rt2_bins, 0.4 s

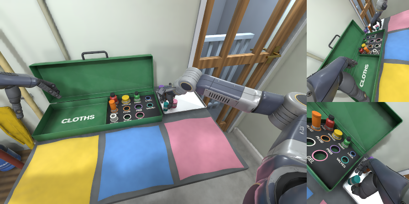R 573 -182 49, 0 0 -100, 97 25 0, 38, tips 15 21 124, 24 74 125, 7 73 125, -10 41 66, -22 40 59. L 502 296 202, -1 0 -100, -71 71 0, 96, tips 15 12 123, 21 -106 124, 4 -106 125, -13 -107 122, -28 -104 102. Base. Head -12 42. Camera 116 -17 499, 72 -15 -67, -21 -98 0

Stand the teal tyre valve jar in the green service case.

0 128 128 127 128 128 128 176 128 131 128 128 125 128 128 124 128 128 128 128 128 128 128 128 128 128 128 128 128 0 128 128 128 128 128 128 128 128 128 128 128 128 128 128 128 128 128 128 128 128
